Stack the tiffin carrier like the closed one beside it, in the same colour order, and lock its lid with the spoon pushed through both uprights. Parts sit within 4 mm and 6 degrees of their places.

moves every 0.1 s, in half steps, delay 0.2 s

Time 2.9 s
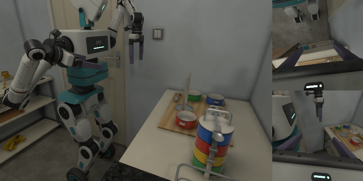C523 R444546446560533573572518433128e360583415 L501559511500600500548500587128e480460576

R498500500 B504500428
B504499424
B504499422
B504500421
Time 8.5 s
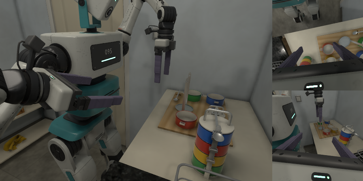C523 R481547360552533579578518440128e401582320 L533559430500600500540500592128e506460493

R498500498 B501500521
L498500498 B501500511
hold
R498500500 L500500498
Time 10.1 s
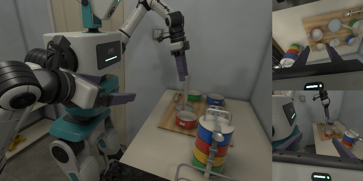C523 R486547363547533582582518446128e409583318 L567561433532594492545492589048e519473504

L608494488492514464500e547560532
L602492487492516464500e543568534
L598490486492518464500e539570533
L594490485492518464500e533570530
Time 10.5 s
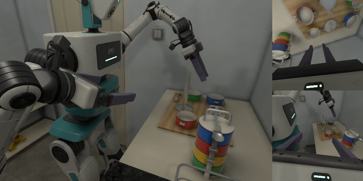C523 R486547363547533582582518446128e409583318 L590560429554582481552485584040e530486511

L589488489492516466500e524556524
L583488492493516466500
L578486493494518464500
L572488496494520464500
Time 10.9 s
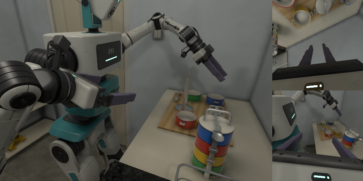C523 R486546363547533582582518446128e409583318 L610557427569565469557477579040e535498516

L565488501495520467500
L558486506497520467500
L551486511497520467500
L543488519499520467500
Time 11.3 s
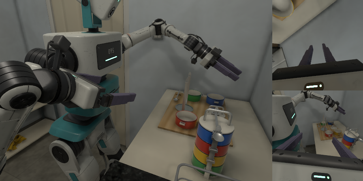C523 R486547363547533582582518446128e409583318 L624555427578545456561464571040e537507520

L538490525503520468500
L529492531507520469500
L522492536511522469500
L515492541515522472500
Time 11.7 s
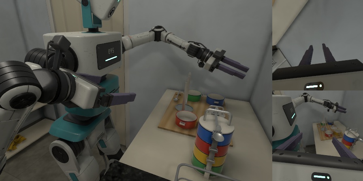C523 R486547363547533582582518446128e409583318 L633553432579528445561448561040e536517527

L511494544518520475500
L505496545520520477500
L498496546524520480500
L492500547527520484500
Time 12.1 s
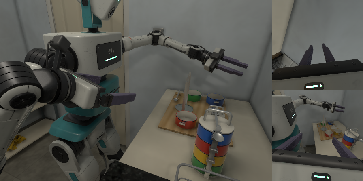C523 R486547363547533582582518446128e409583318 L636552441574521436557430543040e532523534

L488502545529520487500
L486506546528520489500e481482515
L484508544530518491500e479480515
L481512543532518493500e482482513
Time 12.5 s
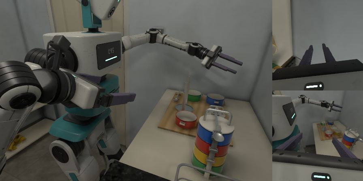C523 R486547363547533582582518446128e409583318 L633552451566527429553417518040e527518539

L477512541533518495500e484486511
L475518540533518497500e484492511
L473518538533518499500e486500512
L471522540533518499500e488506512
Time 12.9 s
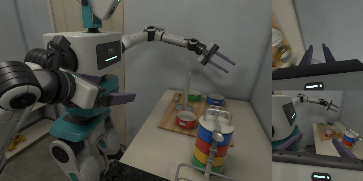C523 R486547363547533582582518446128e409583318 L628555461557541429549414489040e523516542

L469524539532518501500e490508511
L469526537534518504500e493508507
L470530535534516504500e495508505
L468532535534516504500e495508505
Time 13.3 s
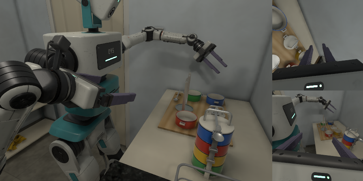C523 R486547363547533582582518446128e409583318 L622560470548559435546420462040e521517544

L467532537534516506500e502504500
L467532537533516508500e503492496
L470534535533516508500e503488494
L470536535533516508500e507492493
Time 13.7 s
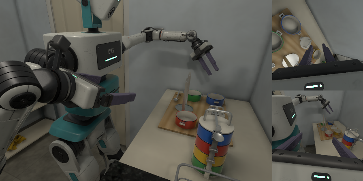C523 R486546363547533582582518446128e409583318 L615567478538576447543435438040e520518544

L472538536533516508500e512500492
L474538534535514508500
L476540533535514508500
L479540531533514508500
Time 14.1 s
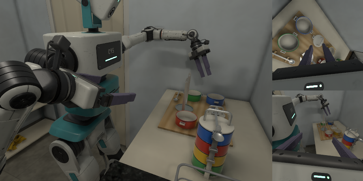C523 R486547363547533582582518446128e409583318 L609576486529589464537455418040e522517543

L481542531535512508500
L483542528535512508500e521502481
L487544526534512506500
L492554525532512505500
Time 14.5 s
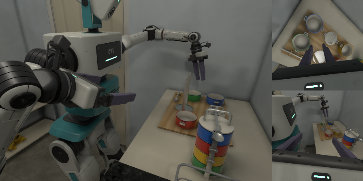C523 R486546363547533582582518446128e409583318 L605585493521597487530481406040e525516539

L496562522528510505500
L506568513516506501500e521520483
L511568506e516530490
L510554504500500500500
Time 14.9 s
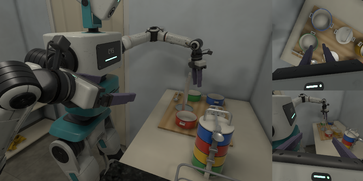C523 R486547363547533582582518446128e409583318 L604598497519598504523500403040e530518535

L506534501
L504514499
L500504500
hold
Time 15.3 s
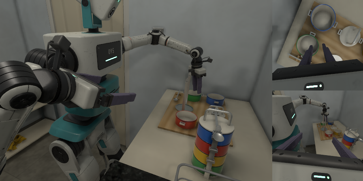C523 R486547363547533582582518446128e409583318 L606606498518598505523500403040e532521534

L500500500
L502502500
L504516501
L506530499
L508542501500498500500
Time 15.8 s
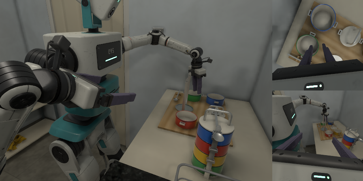C523 R486547363547533582582518446128e409583318 L606607498519598504523500403040e532522533

L510548504
L508542501
L506530501
L502514500
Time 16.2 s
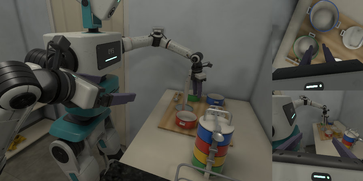C523 R486547363547533582582518446128e409583318 L608616498518598505524500403040e535525531

hold
L500500500
hold
L500500502500500500460
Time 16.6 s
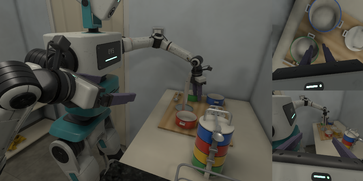C523 R486547363547533582582518446128e409583318 L608619498518598505524500403040e535526530

hold
hold
hold
hold
hold
